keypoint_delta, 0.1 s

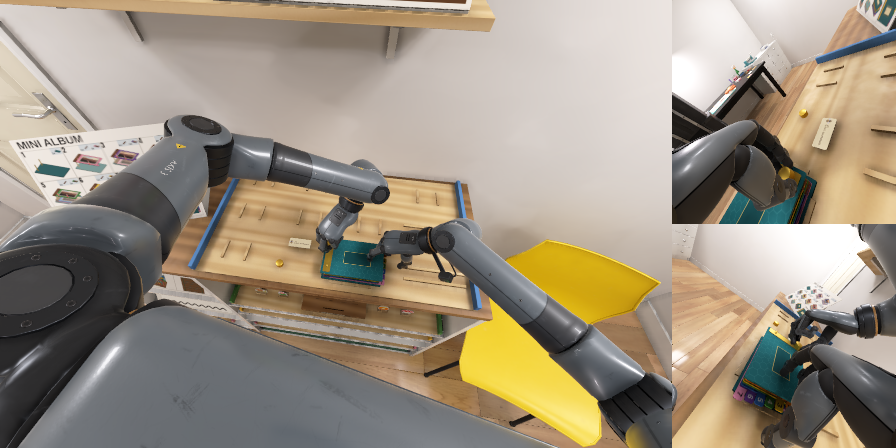R 141 646 311, -15 99 5, -94 -15 30, 47, tips 17 3 123, 27 90 124, 6 44 75, -13 40 67. L -16 636 368, 0 100 0, 68 0 73, 14, tips 17 -31 123, 25 -60 124, 6 -62 124, -14 -43 56. Base. Head 19 56. Camera 704, 0 83 56, 100 0 0

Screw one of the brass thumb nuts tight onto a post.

R500505499499498502508501499t500500499i499495500m500500500r500500500 L503499500493500483502500517t500491497i500506498m500504499r500501501 E501500
